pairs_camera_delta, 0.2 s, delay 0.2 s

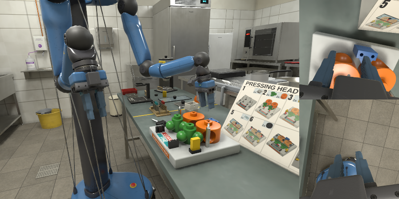R -153 43 502, 23 97 -1, -76 18 -62, 26. L 287 28 865, 19 96 19, 35 12 -93, 50. Base. Camera 1208, -3 -96 -28

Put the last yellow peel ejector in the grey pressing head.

R: position x=+0 y=+0 z=+0 | L: position x=-25 y=-25 z=+86 rotation rx=-2.7 ry=-1.8 rz=-6.9 | base forward=+0 left=+0 turn_left=+0.0
